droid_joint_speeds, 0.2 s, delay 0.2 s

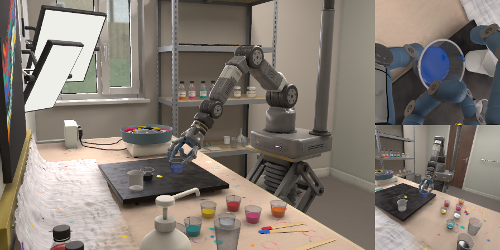R joints -4 47 93 -3 -2 92, 594 45 148, 66 5 -75, 9 -100 1, 43, tips 0 -28 123, 50 0 123, 0 29 125, 17 0 79. Torso joints 236. Camera 1274 1050 487, -57 -80 -17, -81 58 0

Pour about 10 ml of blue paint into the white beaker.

[0.29, 0.41, -0.85, -0.08, 0.47, -0.70, 0.77, 0.000, 0.000, 0.000, 0.000, 0.000, 0.000, 0.000, 0.000, 0.000, 0.000, 0.000, 0.000, 0.000]
